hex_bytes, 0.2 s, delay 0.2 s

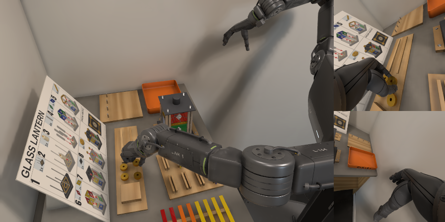R 282 444 960, 0 100 0, -85 0 53, 81, tips 13 -10 103, 18 89 104, 3 90 105, -11 90 102, -24 88 86. L -107 655 527, 0 100 0, 85 0 -52, 11, tips 13 -23 104, 12 -56 105, 6 -38 53, -9 -36 47, -18 -35 43. Base. Camera 695, -1 64 77, 100 1 0

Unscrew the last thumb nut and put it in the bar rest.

8008008008008008000008008008008008008008008008008008008008008008008087FE7FF800800800FFF800800800800800800800800800800800800800800800800800800
